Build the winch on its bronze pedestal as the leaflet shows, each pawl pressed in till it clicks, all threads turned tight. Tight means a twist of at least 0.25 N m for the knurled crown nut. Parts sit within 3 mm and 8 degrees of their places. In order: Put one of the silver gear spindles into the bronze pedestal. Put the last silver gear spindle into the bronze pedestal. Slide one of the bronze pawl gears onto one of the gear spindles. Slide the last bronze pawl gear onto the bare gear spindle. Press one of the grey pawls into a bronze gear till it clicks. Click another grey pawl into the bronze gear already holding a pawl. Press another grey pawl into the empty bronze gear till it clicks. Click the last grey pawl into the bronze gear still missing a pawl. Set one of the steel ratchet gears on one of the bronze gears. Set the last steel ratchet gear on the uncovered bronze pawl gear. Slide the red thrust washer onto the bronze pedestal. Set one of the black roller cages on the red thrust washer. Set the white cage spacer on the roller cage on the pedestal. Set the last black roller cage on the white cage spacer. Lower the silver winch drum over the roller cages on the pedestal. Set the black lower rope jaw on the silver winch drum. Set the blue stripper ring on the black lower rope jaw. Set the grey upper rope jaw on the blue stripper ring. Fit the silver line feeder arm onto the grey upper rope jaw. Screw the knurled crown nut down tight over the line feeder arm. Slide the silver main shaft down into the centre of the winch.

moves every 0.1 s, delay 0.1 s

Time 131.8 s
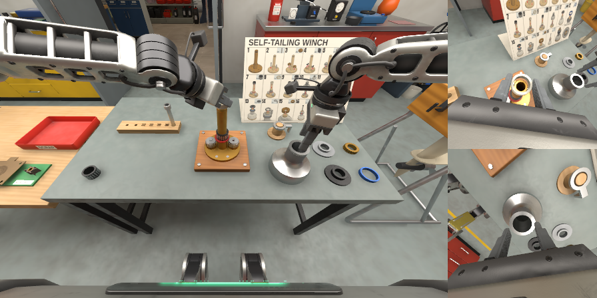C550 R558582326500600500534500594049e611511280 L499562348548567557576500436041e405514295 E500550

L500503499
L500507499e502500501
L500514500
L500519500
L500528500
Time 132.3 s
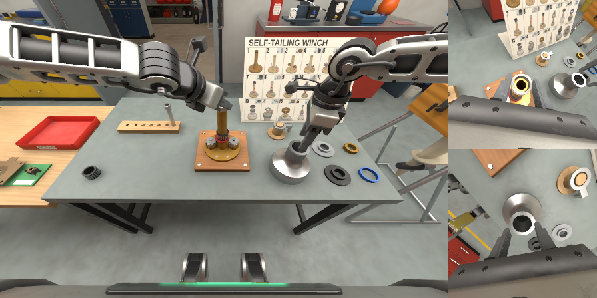C550 R558582326500600500534500594049e611511280 L499566347548567557576500436041e406515295 E500550

L500535500
L500538500e504522505
L500535500
L500527499
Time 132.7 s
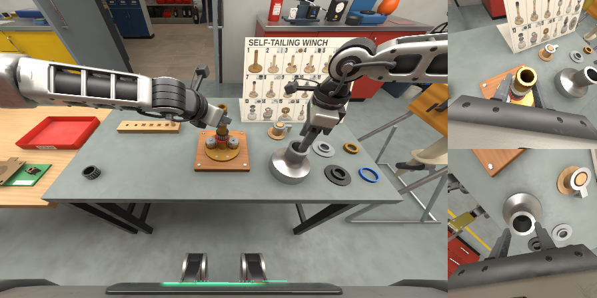C550 R558582326500600500534500594049e611511279 L499580347548567557577500436041e406523297 E500550

L500518500
L500510500
L500506500
hold
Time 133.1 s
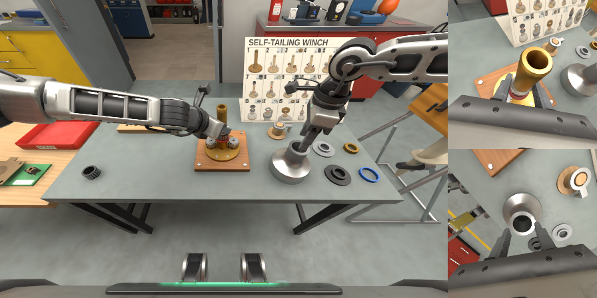C550 R558582326500600500534500594049e611511279 L500588347548567557576500435041e407530298 E500550

hold
L500503500499500501517
hold
hold
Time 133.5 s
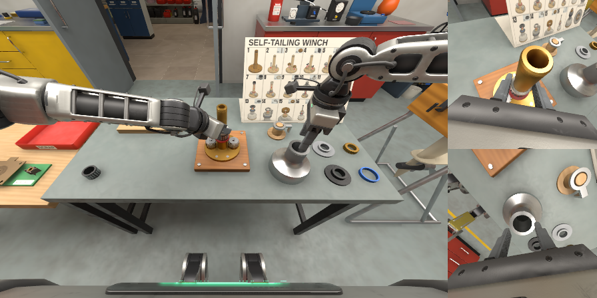C550 R558582326500600500534500594049e611511280 L500589347548567557576500435045e407530298 E500550

hold
L498498499
L493495492
L485491484
